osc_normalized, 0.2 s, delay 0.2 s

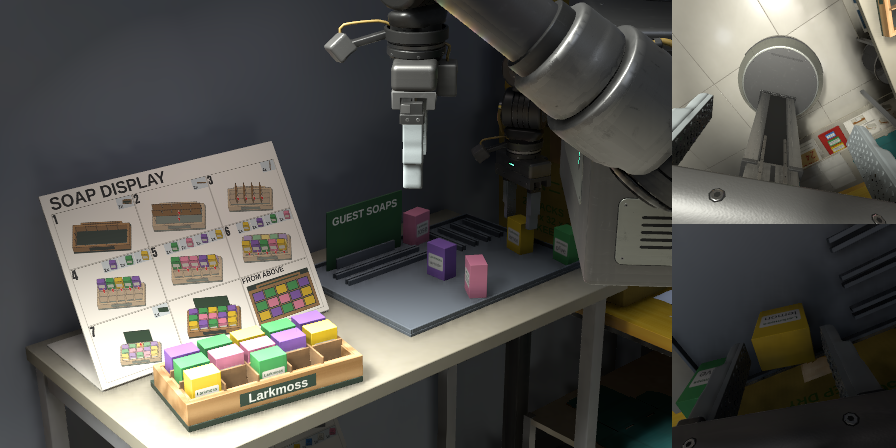R 152 -708 73, 0 -1 -100, 54 -84 1, 58. L 313 50 428, 0 0 -100, 0 -100 0, 110. Base. Camera 259 1253 821, 11 -92 -36, -99 -11 -2

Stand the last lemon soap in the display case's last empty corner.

[0.000, 0.000, 0.000, 0.000, 0.000, 0.000, -0.06, 0.000, 0.000, 0.000, 0.000, 0.000, 0.000, -1.00, 0.000, 0.000, 0.000]
